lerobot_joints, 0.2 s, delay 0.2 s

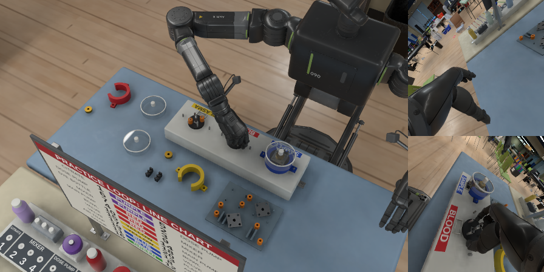R joints 91 69 -86 123 102 -54 -26, 396 -178 74, -3 1 -100, 25 97 1, 36, tips 15 11 124, 15 81 125, 7 44 66, -10 42 58, -21 41 53. L joints 84 82 -56 130 72 -79 47, 439 327 180, 0 0 -100, -100 0 0, 96, tips 15 12 123, 21 -106 124, 4 -106 125, -13 -107 122, -28 -104 102. Torso joints 168. Base. Camera 1130 148 1200, -50 -31 -81, -53 85 0
{"right_j1.pos": 91.3, "right_j2.pos": 68.6, "right_j3.pos": -86.0, "right_j4.pos": 123.4, "right_j5.pos": 102.0, "right_j6.pos": -54.3, "right_j7.pos": -26.1, "right_grip.pos": 38, "right_thumb_x.pos": 14.8, "right_thumb_y.pos": 11.4, "right_thumb_z.pos": 124.2, "right_index_x.pos": 14.6, "right_index_y.pos": 80.6, "right_index_z.pos": 125.5, "right_middle_x.pos": 6.6, "right_middle_y.pos": 44.5, "right_middle_z.pos": 65.7, "right_ring_x.pos": -10.4, "right_ring_y.pos": 41.6, "right_ring_z.pos": 58.2, "right_little_x.pos": -21.3, "right_little_y.pos": 40.8, "right_little_z.pos": 52.7, "left_j1.pos": 84.0, "left_j2.pos": 82.3, "left_j3.pos": -56.2, "left_j4.pos": 129.8, "left_j5.pos": 72.4, "left_j6.pos": -79.2, "left_j7.pos": 47.1, "left_grip.pos": 100, "left_thumb_x.pos": 15.1, "left_thumb_y.pos": 12.0, "left_thumb_z.pos": 123.1, "left_index_x.pos": 21.1, "left_index_y.pos": -105.7, "left_index_z.pos": 124.2, "left_middle_x.pos": 4.0, "left_middle_y.pos": -106.2, "left_middle_z.pos": 125.3, "left_ring_x.pos": -12.5, "left_ring_y.pos": -106.9, "left_ring_z.pos": 121.5, "left_little_x.pos": -28.1, "left_little_y.pos": -104.4, "left_little_z.pos": 102.2, "t1.pos": 168.2, "forward.pos": 0.0, "left.pos": 0.0, "turn_left.pos": 0.0}

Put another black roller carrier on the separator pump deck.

{"right_j1.pos": 91.2, "right_j2.pos": 68.5, "right_j3.pos": -85.8, "right_j4.pos": 123.1, "right_j5.pos": 102.4, "right_j6.pos": -54.5, "right_j7.pos": -26.9, "right_grip.pos": 35, "right_thumb_x.pos": 13.8, "right_thumb_y.pos": 11.5, "right_thumb_z.pos": 124.1, "right_index_x.pos": 14.5, "right_index_y.pos": 79.7, "right_index_z.pos": 125.5, "right_middle_x.pos": 6.6, "right_middle_y.pos": 44.6, "right_middle_z.pos": 65.7, "right_ring_x.pos": -10.6, "right_ring_y.pos": 41.8, "right_ring_z.pos": 57.9, "right_little_x.pos": -20.9, "right_little_y.pos": 40.4, "right_little_z.pos": 53.3, "left_j1.pos": 84.0, "left_j2.pos": 82.3, "left_j3.pos": -56.2, "left_j4.pos": 129.8, "left_j5.pos": 72.4, "left_j6.pos": -79.2, "left_j7.pos": 47.1, "left_grip.pos": 100, "left_thumb_x.pos": 15.1, "left_thumb_y.pos": 12.0, "left_thumb_z.pos": 123.1, "left_index_x.pos": 21.1, "left_index_y.pos": -105.7, "left_index_z.pos": 124.2, "left_middle_x.pos": 4.0, "left_middle_y.pos": -106.2, "left_middle_z.pos": 125.3, "left_ring_x.pos": -12.5, "left_ring_y.pos": -106.9, "left_ring_z.pos": 121.5, "left_little_x.pos": -28.1, "left_little_y.pos": -104.4, "left_little_z.pos": 102.2, "t1.pos": 168.2, "forward.pos": 0.0, "left.pos": 0.0, "turn_left.pos": 0.0}
